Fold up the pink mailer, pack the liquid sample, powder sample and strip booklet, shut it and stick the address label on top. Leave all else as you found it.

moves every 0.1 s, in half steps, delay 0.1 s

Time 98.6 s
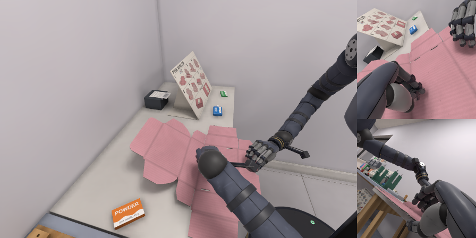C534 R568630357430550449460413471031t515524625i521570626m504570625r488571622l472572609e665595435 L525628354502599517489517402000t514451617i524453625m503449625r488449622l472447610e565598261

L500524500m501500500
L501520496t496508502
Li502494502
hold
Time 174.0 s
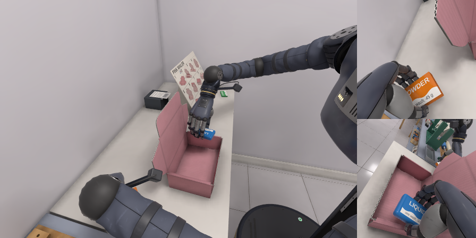C534 R519606379499600498457497410047t515515624i521577625m504577625r488577622l473573609e587568450 L455615319499600502543502410051t515486624i521420625m504420625r488420621l473424609e533579260

R489570470500486500500
R496586489
R500584498
R502566500
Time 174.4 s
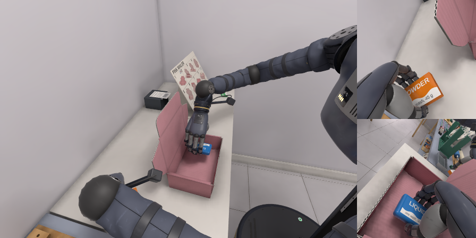C534 R517621373500600497466497406047t515515624i521577625m504577625r488577622l473573609e586576445 L455615319499600502543502410051t514486624i521420625m504420625r488420621l473424609e533579260

R502542500
R500518500
R500506500
hold
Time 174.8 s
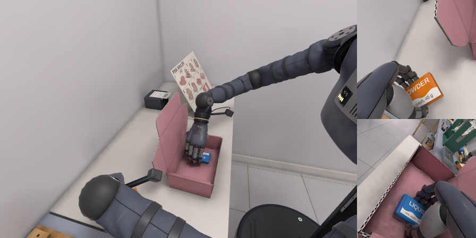C534 R517629373499600497466497406047t515515624i521577625m504577625r488577622l473573609e587578444 L455615319499600502543502410051t514486624i521420625m504420625r488420621l473424609e533579260

hold
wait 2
R502498500
hold
hold
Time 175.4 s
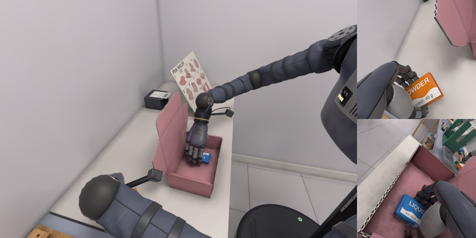C534 R517629373499600497466497406047t515515624i521577625m504577625r488577622l473573609e587578444 L455615319499600502543502410051t514486624i521420625m504420625r488420621l473424609e533579260

R500498498
hold
Rt500513498i500493499m500495499r500498500 L504494499
R500498500t500504500i500498500m500498500r500499500 L519466493500504502500
R500494500t500499500i500501500m500501500r500501500l500501500 L541440485500510500500
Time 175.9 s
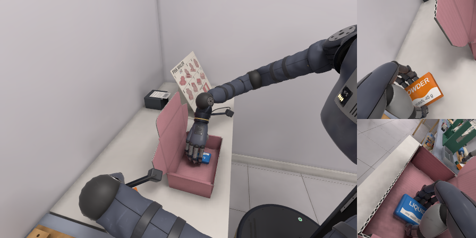C534 R517629373499600497466497406047t515515624i521577625m504577625r488577622l473573609e587578444 L456614319499600502543502410051t514486624i521420625m504420625r487420621l473424609e534579258

R502482500t500498500i500502500m500502500r500502500l500503500 L567446476502518500500
R502466498t500498500i500504500m500504500r500504500l500504500 L589466467502524500500
R497438491t500496500i500504500m500504500r500505500l500505500e484472509 L598478465500526500500
R495414485t500490500i500511500m500511500r500512500l500514500 L599480469500528498500
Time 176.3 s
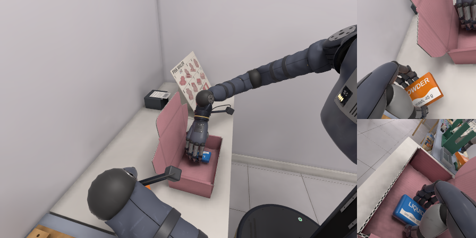C534 R517623373499600497466497406053t515512624i521580625m504580626r488580622l473576610e586575445 L472604313498600503530503405051t514486624i521420625m504420625r487420621l473424609e541580245

R500410500500504500500t500485500i500515500m500515500r500516500l500518497 L600484483500530498500
R508424524498510500500t500488500l500513497 L597488505498532498500
R522456559498516500500l500507497 L582494541498534498500
R533488585498522498500 L566502575500534498500
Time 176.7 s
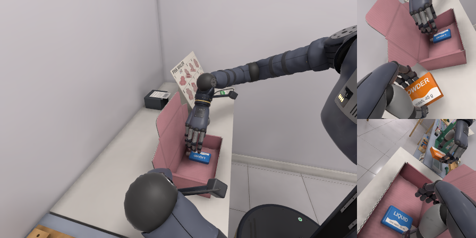C534 R518606375498600497461497408083t515498624i521595625m504595626r487596622l473593608e588568451 L492601311499600502508502400051t514486624i521420625m504420625r487420621l473424609e546581238

R537502598496524497500 L550508594500530498500t501482497i499510499
R539504600496524497500l499503499 L539510598500526498500
R539504598498524498500t500501500 L533512599500526498500
R538504596498524498500e588464542 L533512597500526500500
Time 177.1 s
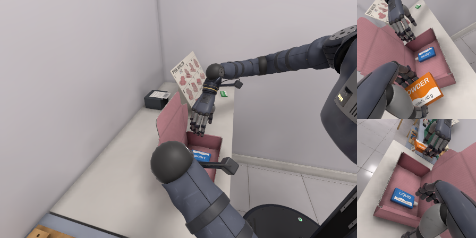C534 R526606396499600495445495416084t515497624i521596625m504596626r487597622l473596607e607565462 L503603331501600502486502401051t515486624i520420625m504420625r487420621l473424609e541585252

R538504596498522498500 L534516595502526500500
R540504597500522498500 L531526587502522500500
R538502596500524500500 L518552556500514500500
R538502596498524500500 L508574524500506500500
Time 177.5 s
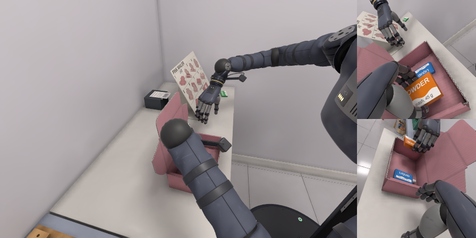C534 R534606417499600494432495427083t515498624i521596625m504596626r487597622l472597606e625556468 L509608351501600502468503405051t515486624i520420625m504420625r487420621l473424609e538587266

R538502596498524498500 L503584505
R538502596498524498500 L500580500
R538502596498524498500 L500562500
R537504598498524498500 L500540500
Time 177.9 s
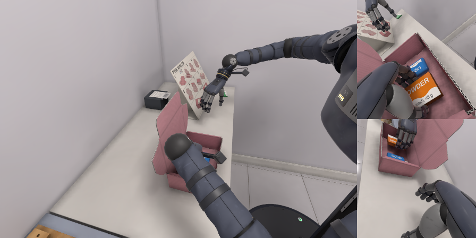C534 R542607438499600493419495441083t515498624i521596625m504596626r487597622l472597606e639546470 L510625352502600502467502406051t515486624i520420625m504420625r487420621l473424609e543592267

R537504598498524500500 L500518500
R540502597498524500500
R540502597500524498500
R538504596500522498500
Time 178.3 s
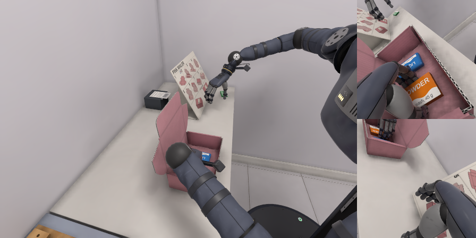C534 R551608459498600492410495457083t515498624i521596625m504596626r487597622l472597606e648536470 L510629353501600502467503406051t515486624i520420625m504420625r487420621l473424609e543593267

R538504596498522498500
R540502597498524498500
R540502597498524500500
R538504596498524500500
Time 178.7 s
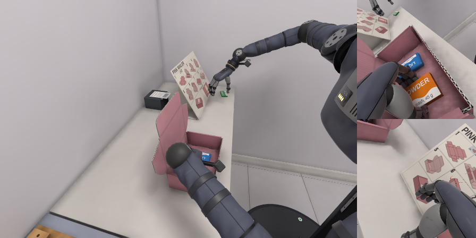C534 R559608481498600491404495473083t515498624i521596625m504596626r487597622l472597606e651531469 L510629353501600502467503406051t515486624i520420625m504420625r487420621l473424609e543593267

R538504596498524498500
R538502596498524498500
R540504597500524498500
R538508592500524498500
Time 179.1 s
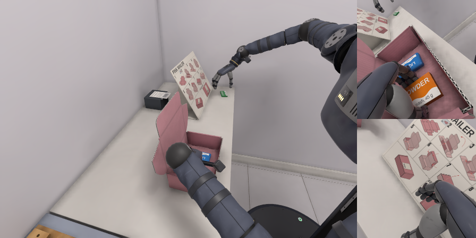C534 R567609502497599490400496491083t515498624i521596625m504596626r487597622l472597606e651532469 L510629353501600502467503406051t515486624i520420625m504420625r487420621l473424609e543593267

R531526577498520498500
R522546557500514500500
R511564530500508500500
R503570509
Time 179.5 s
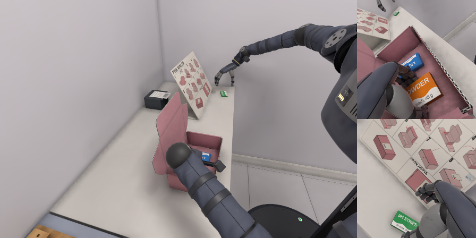C534 R573616517496599489400496505083t515498624i521596625m504596626r487597622l472597606e647540470 L510629353501600502467503406051t515486624i520420625m504420625r487420621l473424609e543593267

R498546498 L500500498
R500514498
hold
hold
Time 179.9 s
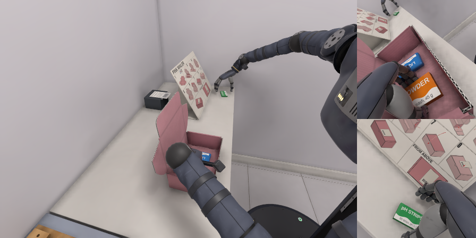C534 R573624517496599489400496505083t515498624i521596625m504596626r487597622l472597606e645543470 L510629353501600502467503406051t515486624i520420625m504420625r487420621l473424609e543593267

hold
hold
R500518500t500508500i500492500m500492500r500492500l500493503 L500498500t500491499i500505499m500503499r500501500
R500534500t500512500i500488500m500488500r500488500l500489503 L500494500t499500500i500500501m500501500r500500501
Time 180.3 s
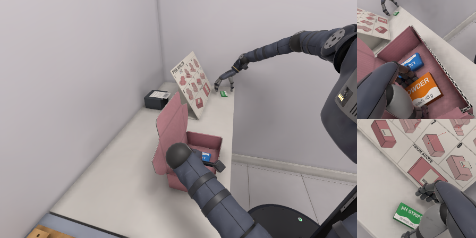C534 R573625517496599489400496505080t515499625i521594625m504594626r488595622l472596607e645544470 L510629352501600502467503406051t515486624i520420625m504420625r487420621l473424609e543593267

R500534498t500511500i500489500m500489500r500488500l500489503 L500482500t500501500i500498500m500498500r500498500l500498500
R500522500t500511500i500489500m500488500r500488500l500488501 L500468502t500502500i500497500m500497500r500497500l500497500
Rt500510500i500488500m500488500r500488500l500489500 L503438509t500503500i500496500m500496500r500496499l500495500
R498506498t500510500i500488500m500487500r500488500l500490500 L503412515t500508500i500493500m500493500r500492500l500489500
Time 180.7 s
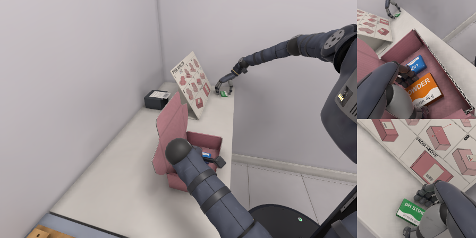C534 R573630517496599489400497505052t515511625i521578626m504578626r488579622l472579610e643547470 L510621353501600502467503406057t515489624i520417626m504417625r487417622l473421609e541591267

Rt500510500i500489500m500492500r500489500l500491500 L498408510503496494500t500509500i500493500m500493500r500492500l500489499
R498506500t500510500i500494500m500494500r500495500l500496500 L495424495506490487500t500506500
R498502498t500511500i500496500r500497500l500496500 L488452476510482479500
R498494498t500503499r500494500l500494500 L482480462510478475500m500499500l500499500
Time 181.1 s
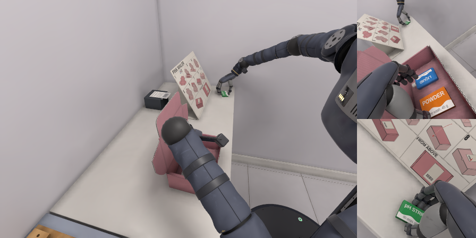C534 R573630517496599490400497505037t515517625i521569626m504569626r488569622l472571610e643547470 L509605352509599507475510404072t514497624i520410626m504410625r487409622l473410608e538587266

R498476500t501507498i500494498m501497498 L481494456511478473500
R498456500t501514497i500490497m501495498r500497499 L482496454511478473500
R500438500t500517496r500497499 L482496454511478473500l500499500
R500432498t500519497i500490498m500495499l500497500 L484498454513478474500
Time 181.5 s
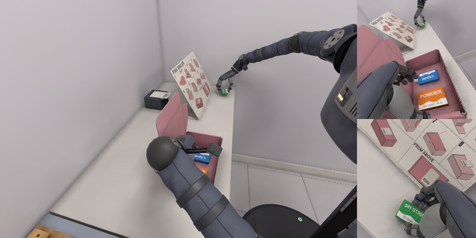C534 R573622517496599489400497505035t516517624i521567625m504567625r487567622l472566610e646542470 L506603343526595519494521402073t514497624i520410626m504410625r487409622l473409609e542589259

R500454500r500498499 L482498454513476474500l500498499
R500484500t499512498i500492498m500496499 L483498456510478475500
Rt499513498 L490498474505488485500
Rm500497499r501499500 L497500493501496496500
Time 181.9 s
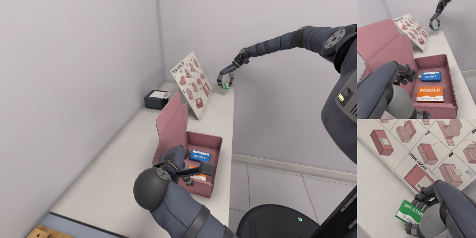C534 R573616517496599489400496505036t516517624i521567625m504567625r487567622l472563610e647538470 L503603335538588530512528405073t514497624i520410626m504410625r487409622l473410609e546590253

Ll499497499
hold
hold
hold
L500500498
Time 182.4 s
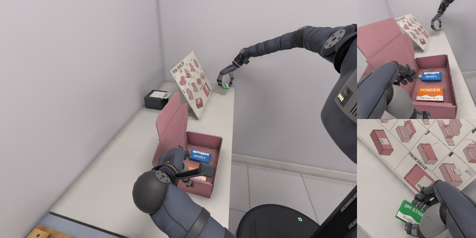C534 R573616517496599489400496505036t515517624i521567625m504567625r488567622l472563610e647538470 L503603335537588530512527405073t514497624i520410626m504410625r487409622l473409609e546590253

hold
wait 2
R492470478500502500500 L493498481506490489500t501491500i501507500m500508500r500509500l500508501
R482444452500504500500 L484496463510482477500t501488500i501511500m500512500r500512500l500512501
R473454424502504500500 L482496452513478474500t500488500i500511500m500512500r500512500
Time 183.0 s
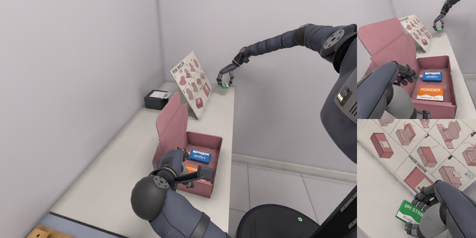C534 R571610513496599489400497507036t515517624i521567625m504567625r488567622l472563610e651532469 L502602332542583536521530407059t515490624i521416626m504417625r487416622l473417611e548591251

R464480406500504500500r500497499e524462492 L482498452513478474500t500489500i500511500m500512500r500512500l499504498
R459496401500506500500t501516497i499491498m500496499e515478495 L483500458511478473500t500490500m500505500r500505500l499505499
R458500403500506500500t501518497 L482498462511478473500i500506500m500505500r500505500l499503499
R461500402498504500500t501519497i499490498 L482496464511478473500t500497500i500504500m500504500r500504500l500505500
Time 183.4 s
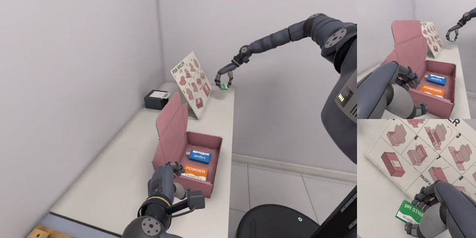C534 R563608492496599491401497510035t516517624i521567625m504567625r488567622l472563610e654525468 L498601323550570551542532415036t515478624i521427626m504427625r487426622l472425609e553592246

R460498397498504502500m500495499 L480496464511478473500t500501500m500501500
R460496397500506502500t500518497 L477496467510478475500t500494499i500505499m500502500r500502500
R459498399500506500500 L476496475510478475500t500498500i500502500
R459498401498506500500 L475494483511478473500t500493499i500504499m500503499
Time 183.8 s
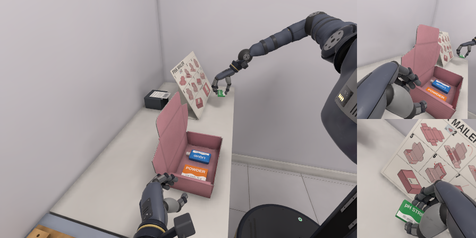C534 R554607469495599490401497514035t516518624i521568626m504567626r488567622l472563610e653526469 L494599316552556565562528426029t515475624i521432625m504430625r487430622l473428609e556593244

R461500402498506500500 L473492489513478474500t500502500i500498500m500501500
R461498402500506500500 L470490495512478476500i500498500
R459496401500506500500 L468490498510478475500m500499500
R459498401500506500500 L465490504511478473500
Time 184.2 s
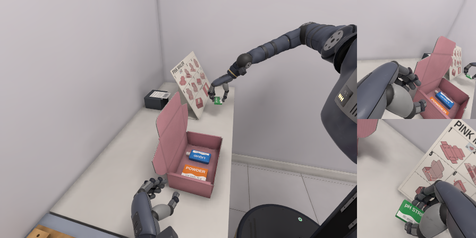C534 R546607448495599490402497518035t516518624i521568626m504567626r488567622l472563610e647539470 L487597315550539577577520440031t515476624i521430625m504431625r487430622l473428609e557594245

R458498403500506502500 L464490508511476473500
R461498402500504500500 L466490510511476473500
R461498400500504500500 L465488512512478476500
R461498400500506500500 L463488512512478476500
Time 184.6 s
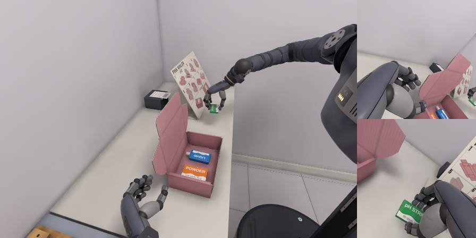C534 R537606426494599490402497522035t516518624i521568626m504567626r488567622l472563610e634560467 L479594318542523588589508456031t515476624i521430625m504430625r487430622l473428609e557596247

R459498401500506500500e407582461 L465488512510478475500
R459498399500504500500e403572454 L480492509507486485500
R461498400502504500500t499517497
R461498400502504500500
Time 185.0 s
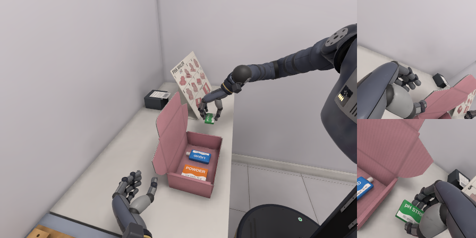C534 R528606405494599491403496526035t516518624i521568626m504567626r488567622l472563610e613577457 L474592320534514593594500465031t515476624i521430625m504430625r487430622l473428609e557597249

R461498400500506500500 L500500498
R461498400500506500500
R461498400500504500500e412526423
R461498402500504500500
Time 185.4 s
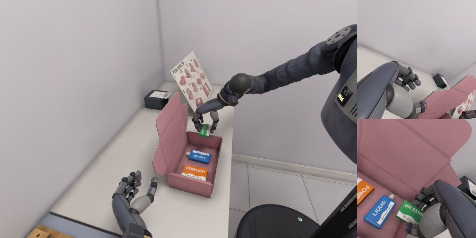C534 R520606383494599491404497529035t516517624i521567626m504567626r488567622l472563610e593586441 L474592320534514593594500465031t515476624i521430625m504430625r487430622l473428609e557597249

R461498402500506500500
R461498400500506500500
R462502404500504500500
R469524423500504502500e463504434
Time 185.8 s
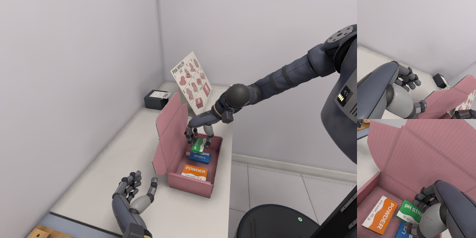C534 R511606361494599491406497533035t516517624i521567626m504567626r488567622l472563610e578588421 L474592319534514593594500465031t515476624i521430625m504430625r487430622l473428609e557597249

R479550445
R491572472
R497578491
R500564502
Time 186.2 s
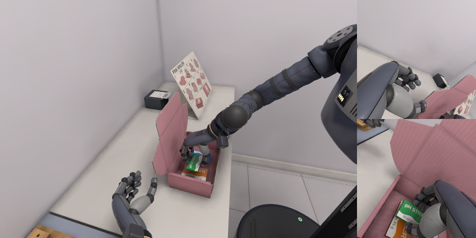C534 R508619353493599491406496534035t516517624i521567626m504567626r488567622l472563610e579592415 L474592319534514593594500465031t515476624i521430625m504430625r487430622l473428609e557597249

R502542502500500500500
R502520502
hold
hold
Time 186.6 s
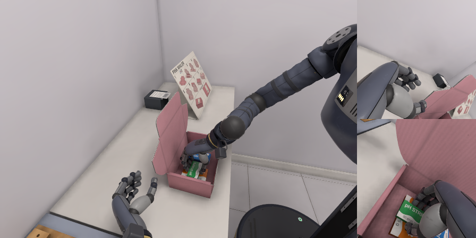C534 R508625354493599492406496534035t516517624i521567626m504567626r488567622l472563610e581594415 L474592319534514593594500465031t515476624i521430625m504430625r487430622l473428609e557597249

hold
R500498500t500509499i500495499m500498499r500499500
R500494500t501500500i500499500m500499500r500499500
R500482500t500499500i500502500m500502500r500502500l500502500
R502468500t500498500i500503500m500503500r500503500l500503500e487488504
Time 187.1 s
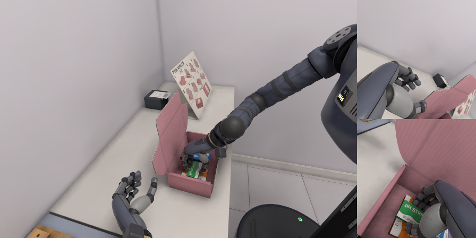C534 R508624354493599491406497534037t516516625i521568626m504568626r488567622l472563610e580593415 L474592319534514593594500465031t515476624i521430625m504430625r487430622l473428609e557597249

R504438509t499497500i500504500m500504500r500505500l500505500e482480511
R512416523498500500500t499493500i500510500m500510500r500511500l501510500e484476522
R520422544489500502500t499493500i500513500m500513500r500511500l500516500e508484546
R525444563479500506500t500497500r500510500l500514500
